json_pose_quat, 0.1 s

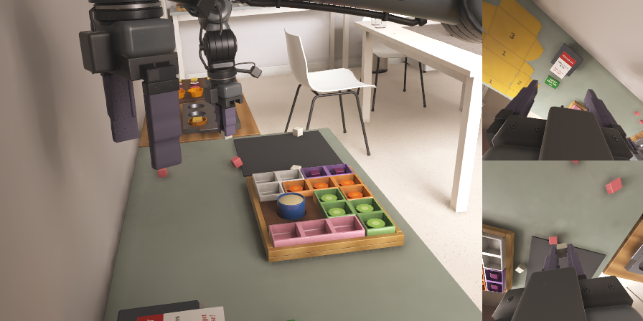R 100 -409 98, 0 0 -100, 21 -98 0, 20. L 394 186 337, 5 4 -100, 22 -98 -3, 94. Base. Camera 462 658 517, -32 -86 -41, -93 37 -7
{"right": {"position": [0.100, -0.409, 0.098], "rotation": [0.002, 0.995, 0.104, 0.000], "gripper": 0.020}, "left": {"position": [0.394, 0.186, 0.337], "rotation": [0.018, -0.994, -0.108, -0.026], "gripper": 0.094}, "base": [0.000, 0.000, 0.000]}

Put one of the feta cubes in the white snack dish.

{"right": {"position": [0.095, -0.357, 0.099], "rotation": [0.002, 0.999, 0.038, 0.000], "gripper": 0.018}, "left": {"position": [0.394, 0.187, 0.337]}}
